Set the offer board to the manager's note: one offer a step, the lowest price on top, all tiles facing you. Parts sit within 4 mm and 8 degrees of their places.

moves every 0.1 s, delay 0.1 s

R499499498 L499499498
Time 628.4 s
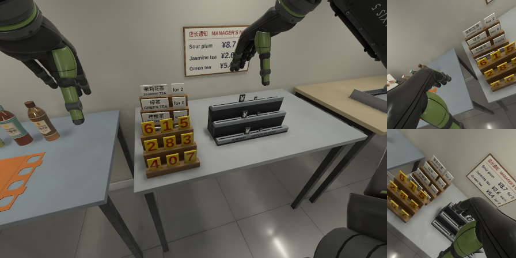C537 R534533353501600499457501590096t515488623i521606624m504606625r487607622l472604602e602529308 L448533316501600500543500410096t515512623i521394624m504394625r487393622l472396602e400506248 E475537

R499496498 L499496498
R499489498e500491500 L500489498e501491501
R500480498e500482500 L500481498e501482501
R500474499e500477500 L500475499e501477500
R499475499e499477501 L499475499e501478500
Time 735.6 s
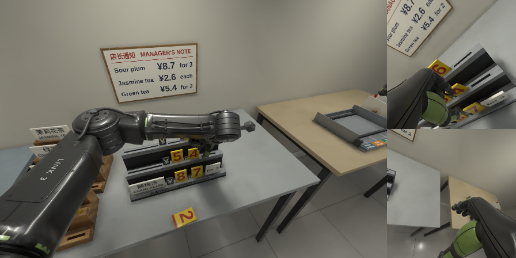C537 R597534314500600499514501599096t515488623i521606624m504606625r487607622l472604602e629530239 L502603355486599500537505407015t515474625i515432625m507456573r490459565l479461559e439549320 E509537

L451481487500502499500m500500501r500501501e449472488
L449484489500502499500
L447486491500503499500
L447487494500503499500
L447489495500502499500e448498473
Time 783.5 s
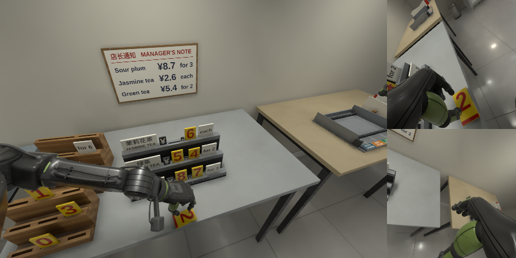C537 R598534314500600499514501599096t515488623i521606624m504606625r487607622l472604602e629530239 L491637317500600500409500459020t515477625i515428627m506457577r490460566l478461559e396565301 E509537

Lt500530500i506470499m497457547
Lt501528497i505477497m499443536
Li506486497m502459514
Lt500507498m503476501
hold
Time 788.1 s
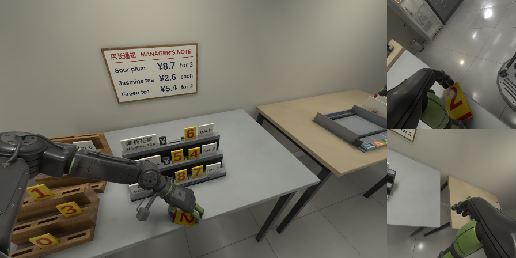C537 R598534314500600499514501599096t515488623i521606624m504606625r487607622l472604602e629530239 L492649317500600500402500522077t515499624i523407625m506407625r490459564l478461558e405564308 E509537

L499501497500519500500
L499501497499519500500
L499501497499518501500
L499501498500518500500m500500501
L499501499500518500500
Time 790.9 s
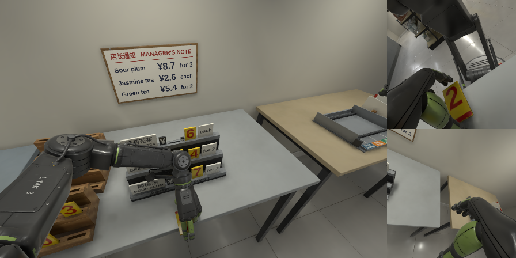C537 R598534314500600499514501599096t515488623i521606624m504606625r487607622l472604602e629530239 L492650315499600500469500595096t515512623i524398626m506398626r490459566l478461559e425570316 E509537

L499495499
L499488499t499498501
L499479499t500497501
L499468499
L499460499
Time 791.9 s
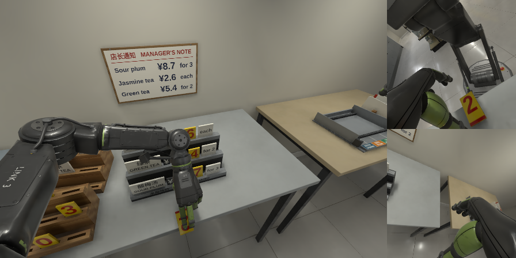C537 R598534314500600499514501599096t515488623i521606624m504606625r487607622l472604602e629530239 L492627315500600500469500595096t515509624i524398625m506398626r490459566l479461560e421558316 E509537

hold
B500500499
B495502492
B486505478
B476510462
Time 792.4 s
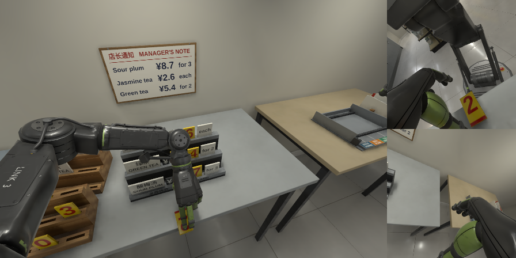C538 R598535313500600498514502599096t515488623i521606624m504606625r487607622l472604602e629529236 L492627314499600499469501595096t515509624i524398625m506398626r490459566l479461560e420558314 E509537

B468514448
B462517437
B457518431
B456519429
B457519430
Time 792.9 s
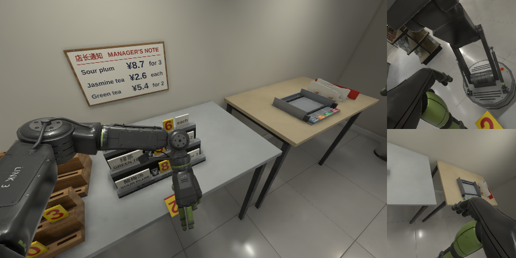C537 R597534313500600499514501599096t515488623i521606624m504606625r487607622l472604602e629530239 L491627315500600500469500595096t515509624i524398625m506398626r490459566l479461560e420558316 E509537

B460518434
L499500501 B466515443
B474511456
B482507470
B491503486
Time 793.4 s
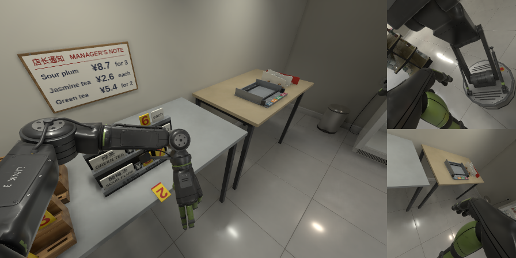C537 R598534314500600499514500599096t515488623i521606624m504606625r487607622l472604602e630530240 L492627315500600500469500595096t515509624i524398625m506398626r490459566l479461560e421559318 E509537

hold
hold
hold
hold
hold
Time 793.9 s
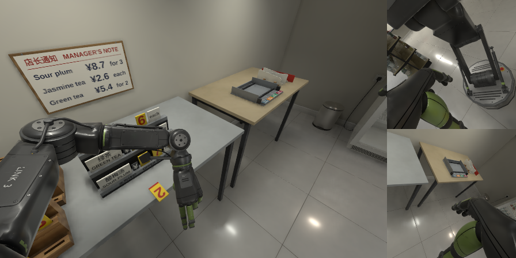C537 R598534314500600499514501599096t515488623i521606624m504606625r487607622l472604602e629530238 L492627314499600499469501595096t515509624i524398625m506398626r490459566l479461560e420559315 E509537

hold
hold
hold
hold
hold
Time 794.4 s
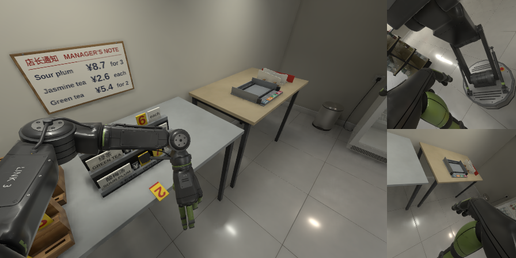C537 R598534314500600499514501599096t515488623i521606624m504606625r487607622l472604602e629530239 L492627315499600500469500595096t515509624i524398625m506398626r490459566l479461560e421559316 E509537

Li499500500m500503500
Lt500501500i496499500m499520495
Lt500502500i494497499m499546479
Lt500503499i493497498m500550457
Lm501531459
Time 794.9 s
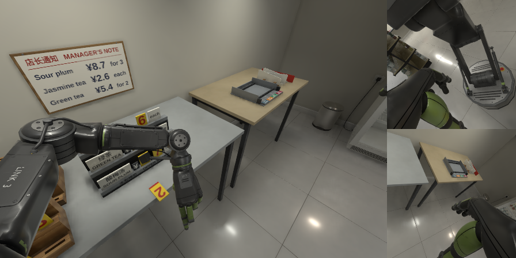C537 R598534314500600499514501599096t515488623i521606624m504606625r487607622l472604602e629530239 L492627315500600500469500595075t515510623i518396624m505445602r490459566l479461560e421559316 E509537

Lm501511474
hold
Lm500501496
Lt500496501i500503501
L499500499503499502500t500484501i500519502
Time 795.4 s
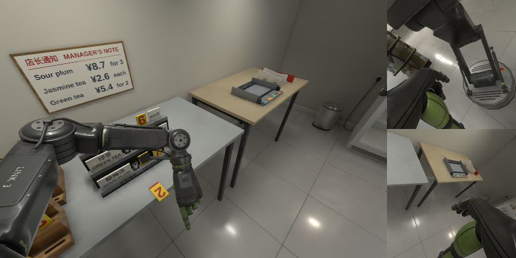C537 R598534314500600499514501599096t515488623i521606624m504606625r487607622l472604602e629530239 L492627315500600500469500595070t515511623i515395624m506456575r490459566l479461560e421559316 E509537

L499504499506498504500t500484501i500518502
L499508498509496507500t500488500i500513500
L500512498512495509500t500488500i500511500
L499514499514494510500t500486500i500512500
L499515499515494510500t500487500i500512500
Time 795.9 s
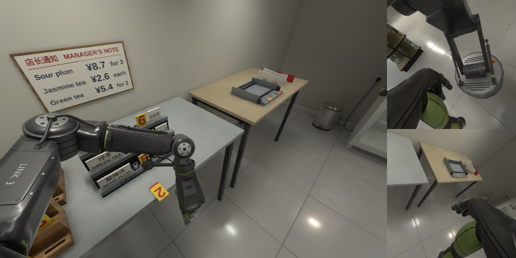C537 R598534314500600499514501599096t515488623i521606624m504606625r487607622l472604602e629530239 L491632315485597516464479591034t515488625i515421626m506456575r490459566l479461560e424555317 E509537

L498514500515494510500t500491500i500505500e517490504
L498513500514495510500t500498500i500504500e522489505
L498512501514494510500t501498500i500502500
L498512501514494510500i500504499m500500499
L496513502514494511500t500499500i500501500
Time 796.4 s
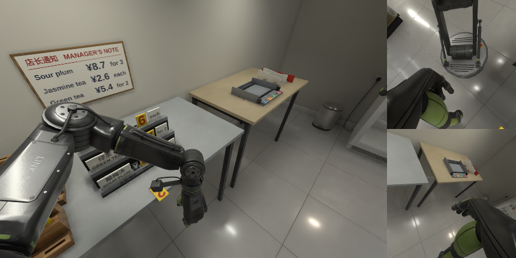C537 R598534314500600499514501599096t515488623i521606624m504606625r487607622l472604602e629530239 L490640317464585538462449577022t515479624i515428625m506456574r490459566l479461560e435551319 E509537

L496512502515494511500t500499500
L496511502514494511500m500500501
L495510503514494511500e523512501
L495510504514495510500e518519501
L494510505514495510500e516522499
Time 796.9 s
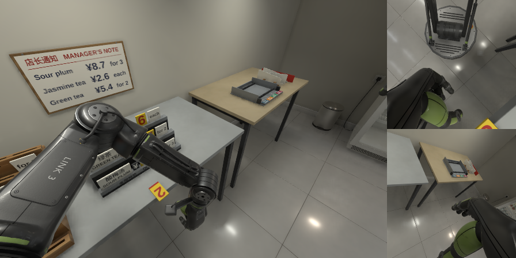C537 R598534314500600499515501599096t515488623i521606624m504606625r487607622l472604602e629529239 L487645319443563552468424557021t515479625i515428626m506457574r490459566l479461560e448554320 E509537

L494509505515494510500e516521499
L494509505515494510500e516524497
L493508506514494511500e515525496
L493507507514495511500e514525495
L492508507514495511500e513526494
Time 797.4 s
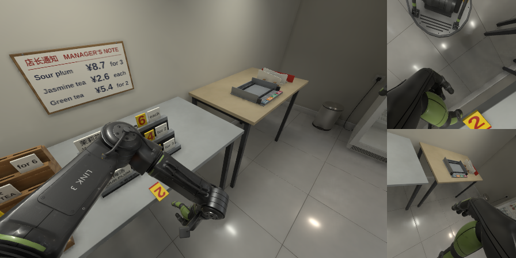C537 R598534314500600499514501599096t515488623i521606624m504606625r487607622l472604602e629530239 L483649323427535558480407531021t515479625i515428626m506457575r490459566l479461560e456567319 E509537

L492506508515494510500e510524494
L491505508514495510500e512521493
L491505508513495510500
L493504507511496508500
L494502505508497506500e507512495
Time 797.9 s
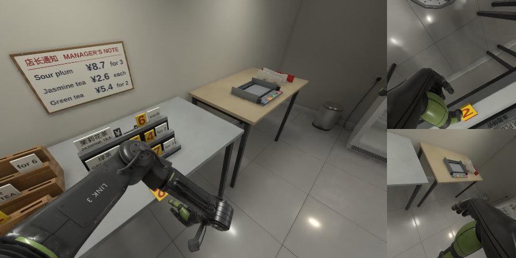C537 R597534314500600499514501599096t515488623i521606624m504606625r487607622l472604602e629530239 L479651328417507556496400507021t515479625i515428626m506457575r490459566l479461560e462577316 E509537

L496500503505498503500e502509497
hold
hold
L499499499500501500500
Lt500497500i500503500
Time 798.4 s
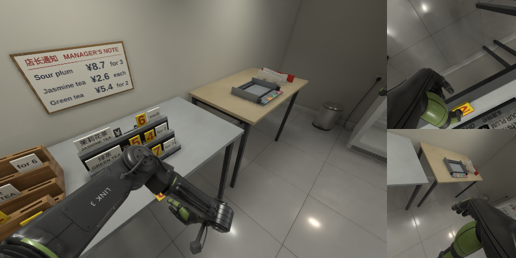C537 R597534314500600499514501599096t515488623i521606624m504606625r487607622l472604602e629529239 L478651328416502555499400502021t515479625i515428626m506457575r490459566l479461560e463579315 E509537

L495499502i500504499m500500499
L490499507t500499500i500502500m500500499
L487500511t500497499i500503499
L486500512t499499500i499500500m500500501
L487499511t500497500i500502500m500499500
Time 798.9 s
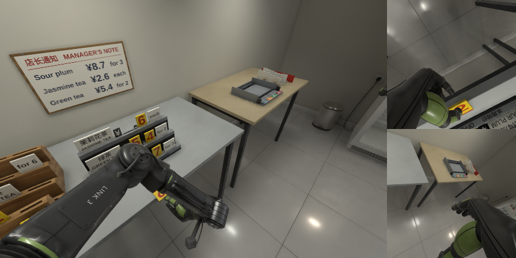C537 R597534314500600499514501599096t515488623i521606624m504606625r487607622l472604602e629529239 L474651333416502555499400502016t515475624i515432625m506457574r490459566l479461560e459578316 E509537

L488499509t500497500i500503500m500500498r500500497l500500498
L491499507t500499500i500500501m500500499r499500500l500500499
L493499505t500501500i500499500m500500501r500500501l500500501e493501500
L495499504l500500501e493504499
L496499502e494506499
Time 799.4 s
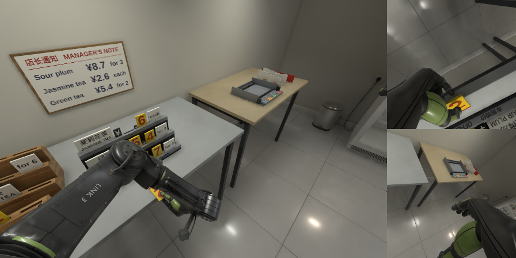C537 R598534314500600499514501599096t515488623i521606624m504606625r487607622l472604602e629530239 L469651337416502555499400502015t515474624i516432625m506456574r490459566l479461560e454578317 E509537

Le496504499
hold
hold
Lt500495500i500504500
L499499500
Li500504500
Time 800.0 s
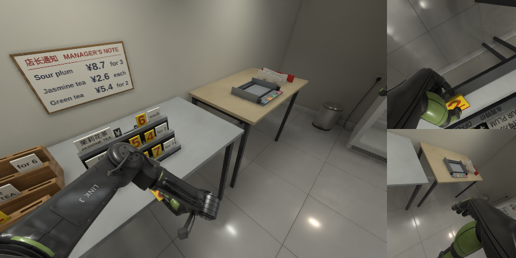C537 R598534314500600499514501599096t515488623i521606624m504606625r487607622l472604602e629530239 L469651337416502555499400502012t515472624i516434625m506456574r490459566l479461560e453579317 E509537

Lt500496500i500504500
Li500504500
Lt500496500i500504500
Lt499496500i500504500
Lt499496500i500504500
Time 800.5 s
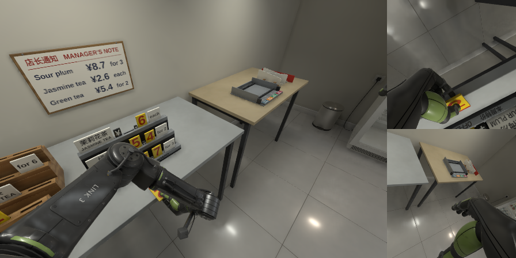C537 R598534314500600499514501599096t515488623i521606624m504606625r487607622l472604602e629530239 L469651337416502555499400502003t515466624i516440625m506456574r490459566l479461560e453579317 E509537

Lt500496500i501505500
Lt500496500i500505500
Lt500496500i500504500
Lt501497499i501504499
Lt501493497i501507497m500500497r500500497l500500498
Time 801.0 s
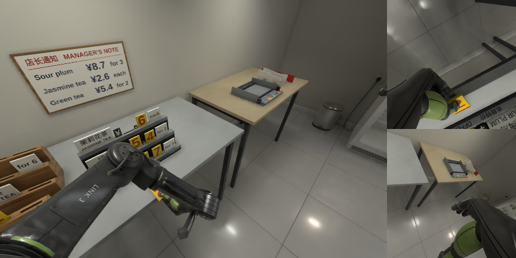C537 R598534314500600499514501599096t515488623i521606624m504606625r487607622l472604602e629530239 L469651337416502555499400502000t515462625i516444626m506456574r490459566l479461560e453579317 E509537

Ll501500497
Lt500491497i501508497m500500497r500500497
Lm500500497r500500497l501499497
Lm500500497
Lt501492498m500500497r500500497l500500498
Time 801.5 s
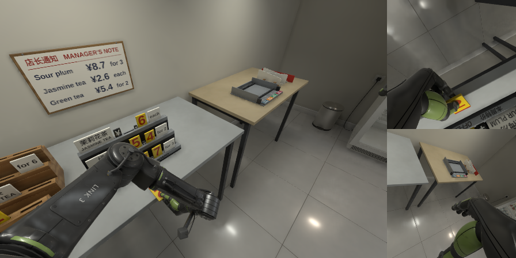C537 R598534314500600499514501599096t515488623i521606624m504606625r487607622l472604602e629530239 L469651337416502555499400502000t515461624i516445625m506456570r491459562l479460556e453579317 E509537

Lm500500497r499500497l500500498
L499498499499500499500
L499492499494500494500m500500497r500499498l500499499
L498486500489500489500
L497484500488500488500
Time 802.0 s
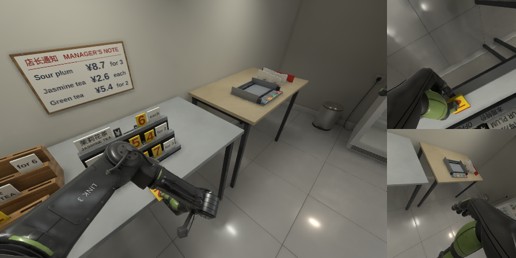C537 R598534314500600499514501599096t515488623i521606624m504606625r487607622l472604602e629530239 L469650337417510555493401508000t515461624i516445625m506456565r490459558l479460553e448575318 E509537

L497484501488500488500
L497485502487500488500
L497485502487500487500
L496486502488500488500
L495486503488500488500
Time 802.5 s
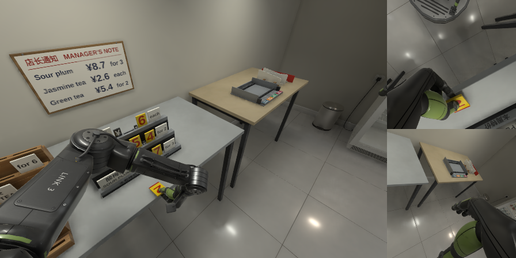C537 R598534314500600499514501599096t515488623i521606624m504606625r487607622l472604602e629530239 L468643338423541549471409531000t515461624i516445625m507456564r490459558l479460553e433567318 E509537

L494486504488500488500
L493486505488499488500
L493487506487499488500
L493488506487500488500
L492489506488500488500
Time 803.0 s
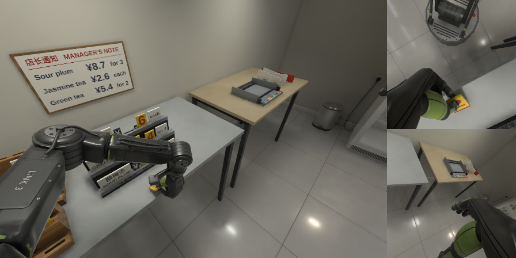C537 R598534314500600499514501599096t515488623i521606624m504606625r487607622l472604602e629530239 L466637340436567536452428550000t515461624i516445625m507456564r490459558l479460553e420563315 E509537

L492490506488500488500
L491491507487500487500
L491491507487500487500
L490491508488500488500
L490492508488500488500
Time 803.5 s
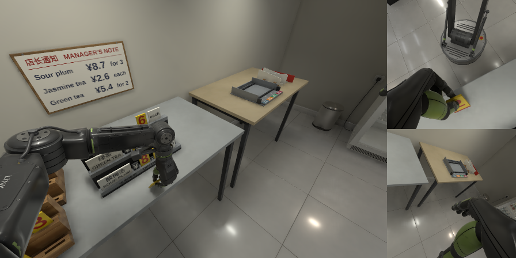C537 R598534314500600499514501599096t515488623i521606624m504606625r487607622l472604602e629530238 L463633343454587518438454563000t515461624i516445625m507456564r490459558l479460553e412564312 E509537

L490493508487500488500e497502498
L490494508488500488500
L490495509488500488500
L490496509487500488500
L490497509487500488500
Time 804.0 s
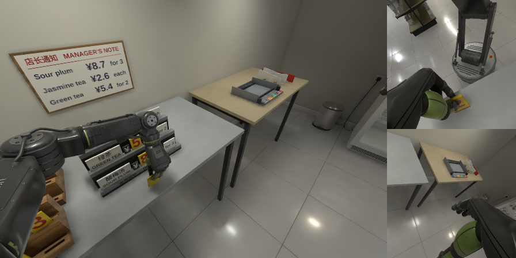C537 R598534314500600499514501599096t515488623i521606624m504606625r487607622l472604602e629529239 L459630348476597497431485570000t515461624i516445625m507456564r490459558l479460553e412566311 E509537

L491496507489500490500
L494491503494500494500
L498485500
L499478499
L500475498
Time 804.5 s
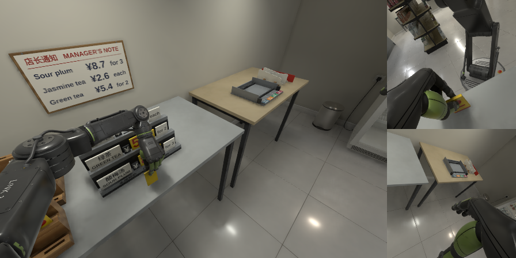C537 R598534314500600499514501599096t515488623i521606624m504606625r487607622l472604602e629529238 L456626350488598485430503571000t515461624i516445625m507456564r490459558l479460553e414567312 E509537

L499477499
L499483499e501489501
L499491499e502493501
hold
hold
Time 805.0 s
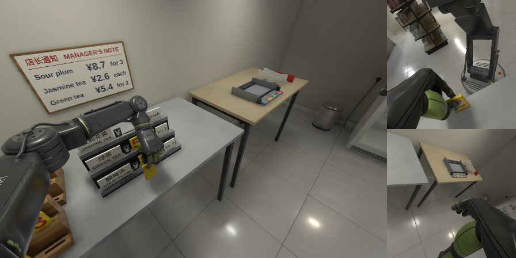C537 R598534314500600499514501599096t515488623i521606624m504606625r487607622l472604602e629530238 L456618350488598485430502571000t515461624i516445625m507456564r490459558l479460553e413563312 E509537

hold
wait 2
L500499498
hold
hold
L500488500500496500500
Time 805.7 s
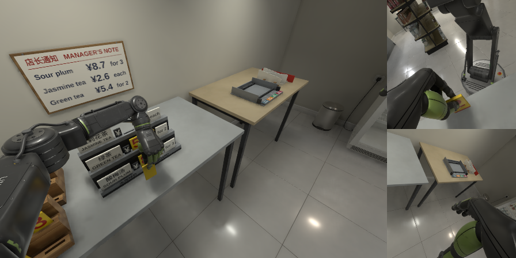C537 R598534314500600499514501599096t515488623i521606624m504606625r487607622l472604602e629530238 L457618349488598485430502571000t515461624i516445625m507456564r490459558l479460553e413563312 E509537

L501477502500491500500
L504474506500482500500
L507479510500474500500
L508483513500470500500
L508485515500468500500e488492494
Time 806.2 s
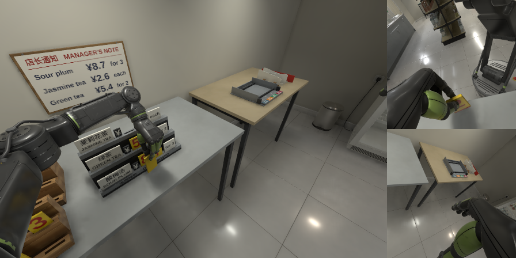C537 R598534314500600499514501599096t515488623i521606624m504606625r487607622l472604602e629530238 L460607354494598481409502542000t515461624i516445625m507456564r490459558l479460553e409560310 E509537

L508485516501467500500
L507485516501467500500
L505486516500468500500
L504486517500467500500
L502486517500467500500e487490491
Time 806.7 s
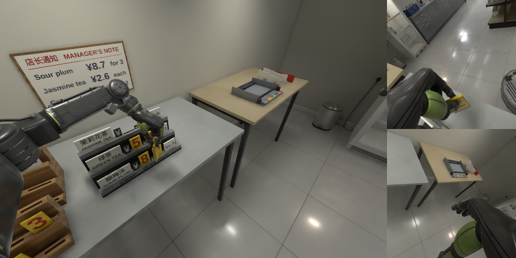C537 R598534314500600499514501599096t515488623i521606624m504606625r487607622l472604602e629530238 L464600363505598481402502483000t515461624i516445625m507456564r490459558l479460553e401556306 E509537

L500486517500468500500e488488491
L498486517500467500500e489487491
L497487517500467500500
L493487516500467500500
L491486516501467500500
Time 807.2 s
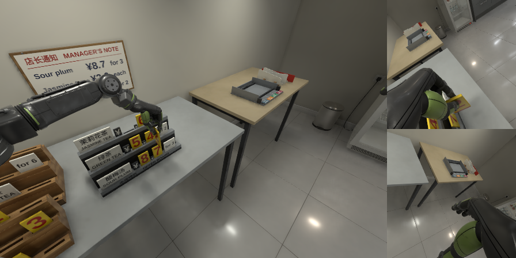C537 R598533314500600499514501599096t515488623i521606624m504606625r487607622l472604602e629529239 L463592373515598486429501430000t515461624i516445625m507456564r490459558l479460553e396549301 E509537

L488487516500467500500
L486488516500468500500
L482489515500468500500
L479491514500467500500e499486497
L476492512500467500500e500486498
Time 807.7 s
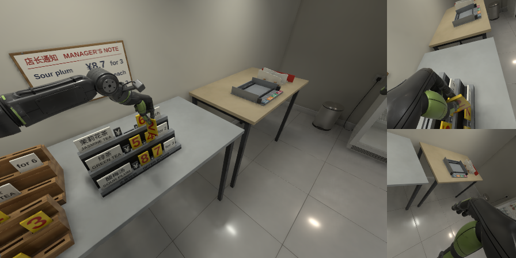C537 R598534314500600499514501599096t515488623i521606624m504606625r487607622l472604602e629529239 L454587383520598497481501402000t515461624i516445625m507456564r490459558l479460553e393543298 E509537

L475493510500467500500
L474495507500467500500
L474496506500467500500
L473497504500467500500
L473497503500467500500e507492505
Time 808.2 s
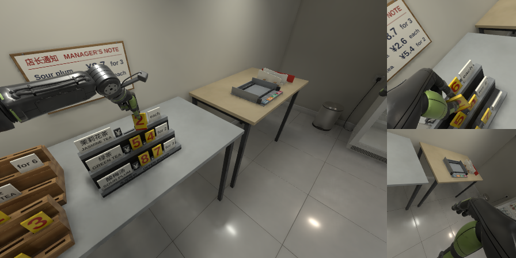C537 R598534314500600499515501599096t515488623i521606624m504606625r487607622l472604602e630530238 L440585387518598509540501409000t515461624i516445625m507456564r490459558l479460553e394539298 E509537

L472498503500469500500
L472499504500473500500
L475503506500482500500
L480505507500491500500
L488503504
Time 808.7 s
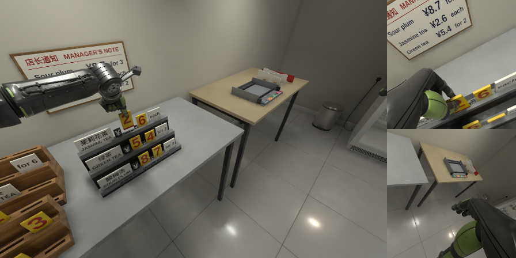C537 R598534314500600499514501599096t515488623i521606624m504606625r487607622l472604602e629530238 L427586390514598516573501432000t515461624i516445625m507456564r490459558l479460553e397539300 E509537

L496500501
L500499499500500501500
hold
hold
hold
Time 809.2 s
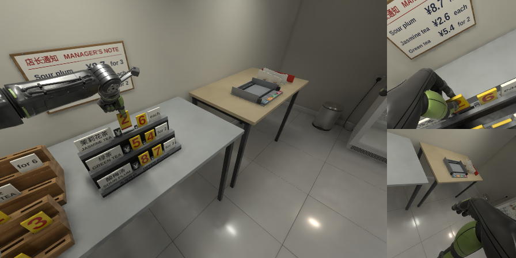C537 R598534314500600499514501599096t515488623i521606624m504606625r487607622l472604602e629530238 L426587391513598515574501432000t515461624i516445625m507456564r490459558l479460553e397539300 E509537

hold
L501506501501501499500
L502512502
L501512501
L501507500
L500506499
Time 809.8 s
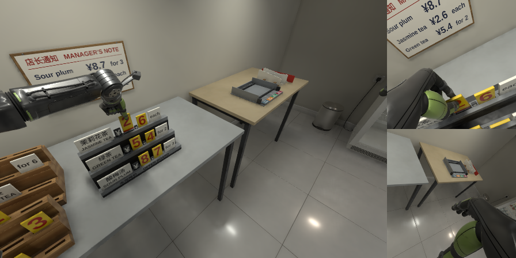C537 R598534314500600499514501599096t515488623i521606624m504606625r487607622l472604602e630530238 L426591392514598516573501432000t515461624i516445625m507456564r490459558l479460553e397541301 E509537

L500506498
L499508498e501500501
L500509498
L500509499
L500508499
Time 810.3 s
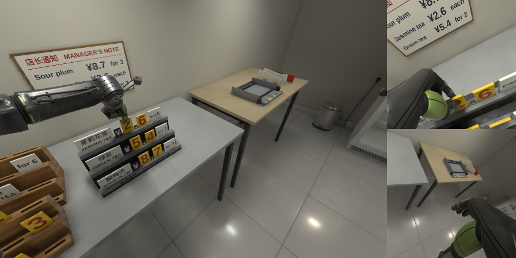C537 R598534314500600499514501599096t515488623i521606624m504606625r487607622l472604602e630530238 L426596392513598516573501432000t515461624i516445625m507456564r490459558l479460553e397542301 E509537

L500505499
hold
hold
Lt501496499i501504499
L500500498t500499500i500501500
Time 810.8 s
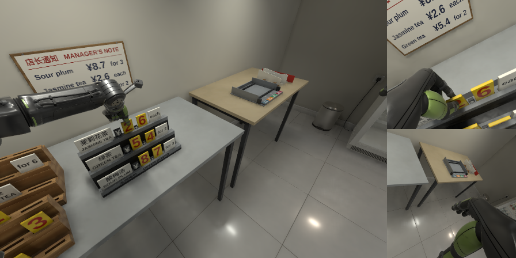C537 R598534314500600499514501599096t515488623i521606624m504606625r487607622l472604602e629530239 L426598392513598516573501432000t515461624i516445626m507456564r490459558l479460553e397542301 E509537

Lt500502500i500498500
Lt500504500i499496500
L499499499t500511499i499489499m500500502r500500502l500500502
L500497499t500512500i499489500l500500503
L500495499t500508500m500501507r500502503l500500503
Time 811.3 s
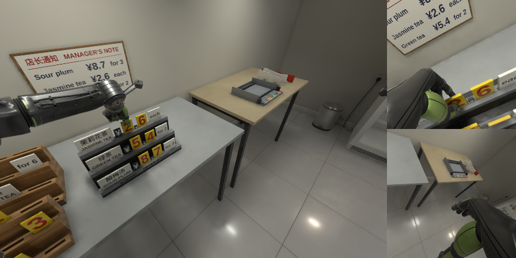C537 R598534314500600499514501599096t515488623i521606624m504606625r487607622l472604602e630530238 L427598392513598516573501432011t515471624i515435625m507456566r490459560l478460555e397542301 E509537

L500493499r500502504l500500503
L500486499m500499504
L499479498i500501500m500500502l500500502
L494475495m500500502r500500502
L487475490l500501501
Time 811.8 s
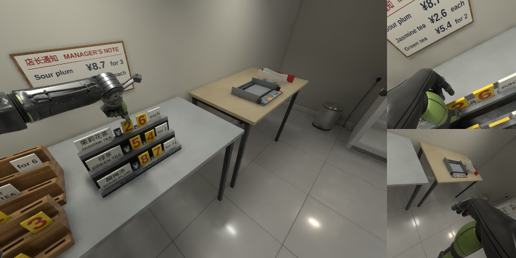C537 R598534314500600499514501599096t515488623i521606624m504606625r487607622l472604602e629530238 L426590391513598516573501432015t515475624i515432626m507457573r491461564l478460558e396540300 E509537

L477479483m500500502r500499502l501501501
L468484476e476497475
L463489472
L462492471
L461491471
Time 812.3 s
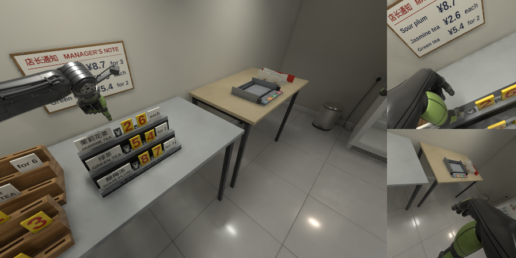C537 R598534314500600499514501599096t515488623i521606624m504606625r487607622l472604602e630530239 L410582379514598516573501432015t515475624i515432626m507457574r491460566l479461559e384540286 E509537

R500499499 L462490472
L464488473
L468487475
L475490481
L483494487
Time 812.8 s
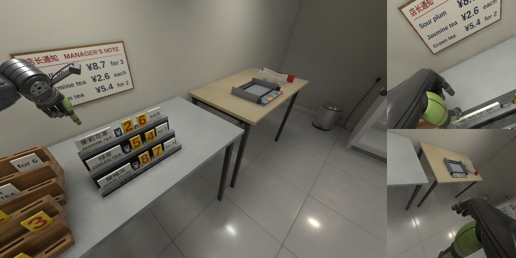C537 R598534314500600499514501599096t515488623i521606624m504606625r487607622l472604602e630530239 L392577366514598516573501432015t515475624i515432626m507457574r491460566l479461559e374546271 E509537

L491497493
hold
L501499499
hold
hold
